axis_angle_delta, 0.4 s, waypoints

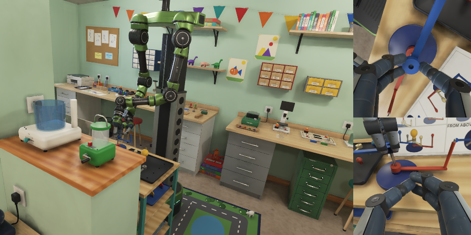R 334 -60 828, 86 34 -37, 37 -93 0, 0, tips 0 -3 144, 12 5 146, -12 5 146. L 408 18 856, -4 0 -100, 81 58 -3, 19, tips 0 19 145, 12 -17 146, -12 -18 146. Base. Camera 1191 1171 1443, -74 -61 -29, -66 75 11

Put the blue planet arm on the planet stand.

right position: 0.0 0.0 0.0; gripper: 0.1; thumb: 0.0 0.1 0.0; index: 0.0 -0.1 0.0; middle: 0.0 -0.1 0.0
left position: -0.1 0.0 -4.3; gripper: 0.4; thumb: 0.0 -0.9 -0.3; index: 0.0 0.7 -0.2; middle: 0.0 0.7 -0.2
base: 0.0 0.0 0.0
